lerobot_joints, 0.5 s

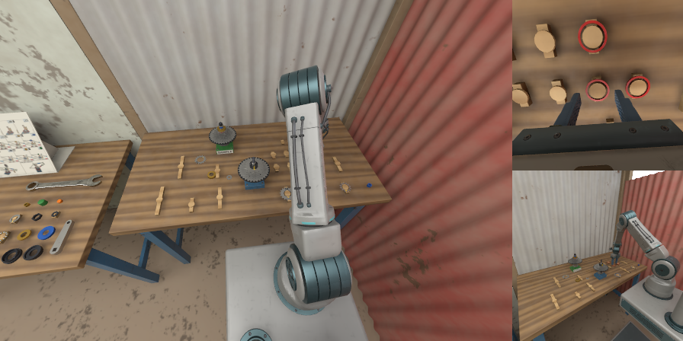R joints -3 47 -29 102 34 40 -46, 553 -167 41, 0 0 -100, 1 -100 0, 54. Torso joints 566. Base. Head -7 52. Camera -2 141 730, 61 -7 -79, -12 -99 0
{"j1.pos": -2.8, "j2.pos": 47.1, "j3.pos": -29.3, "j4.pos": 101.7, "j5.pos": 33.7, "j6.pos": 40.0, "j7.pos": -45.9, "grip.pos": 49, "t1.pos": 566.2, "forward.pos": 0.0, "left.pos": 0.0, "turn_left.pos": 0.0, "pan.pos": -6.8, "tilt.pos": 52.3}

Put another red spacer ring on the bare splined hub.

{"j1.pos": -1.8, "j2.pos": 49.3, "j3.pos": -28.0, "j4.pos": 100.6, "j5.pos": 34.5, "j6.pos": 38.7, "j7.pos": -46.2, "grip.pos": 49, "t1.pos": 566.3, "forward.pos": 0.0, "left.pos": 0.0, "turn_left.pos": 0.0, "pan.pos": -6.8, "tilt.pos": 52.4}
